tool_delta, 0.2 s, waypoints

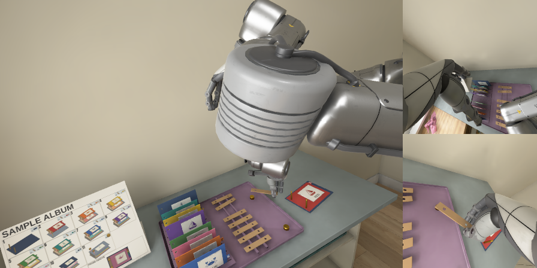R 203 595 670, -2 100 0, 36 1 93, 15, tips 16 35 135, 24 66 135, 7 65 136, -11 60 131. L 66 165 591, 0 100 0, 87 0 -49, 104, tips 9 10 133, 25 -112 135, 6 -113 135, -11 -113 131. Base. Camera 690, -7 38 92, 98 18 0

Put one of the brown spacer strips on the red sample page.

R446508496499498531486t501520494i499489496m499492497r500501500 L500500500500500500500 B500500500
